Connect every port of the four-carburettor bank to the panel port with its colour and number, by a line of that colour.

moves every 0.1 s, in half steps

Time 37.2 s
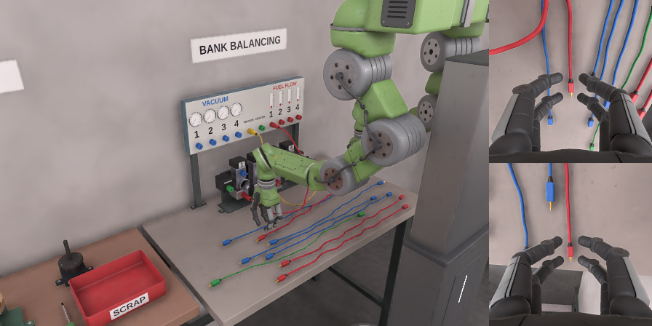C526 R617691623500600500432500573023t518481646i518520646m482519647r482481647e631615548 L510691520500600500560500420023t518520647i518481647m482480647r482520647e557613461

hold
hold
hold
R502510499500498500500 L502510499500496500500
R502522499 L504522499500492500500
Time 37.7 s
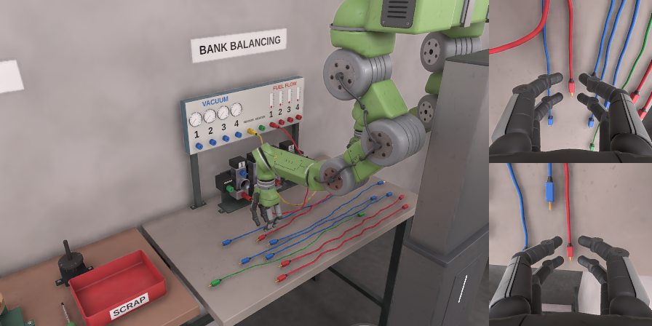C526 R616691623500600500432500573023t518481646i518520646m482519647r482481647e631615548 L510691520500600500560500420023t518520647i518481647m482480647r482520647e556613461

R502536499501496497500 L504536499500492500500
R501544497t500502500i500498500m500497500r500503500 L502544499500492500500t500497500i500503500m500503500r500497500
R501536497t500505500i500496500m500495500r500505500 L500538500t500495500i500505500m500505500r500494500
R501524497m500495500r500505500 L501524497t500495500i500505500m500505500
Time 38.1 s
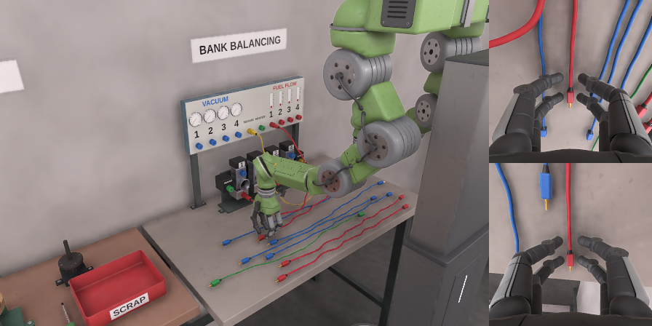C526 R617700623501600500430501572020t518482646i518518646m482517647r482482647e631617550 L510700521500600500565500424019t518517647i518483647m482482647r482517647e555616462

Rt500505500i500496500m500495500r500505500 L501510497t500495500i500505500m500505500r500494500
R501502497t500505500i500496500m500495500r500505500 Lt500495500i500505500m500505500r500494500
Ri500496500m500495500r500505500 Lt500495500i500505500m500505500r500494500
Rt500505501i500496501m500499500r500501500 Lt500495500i500505500m500501500r500500499
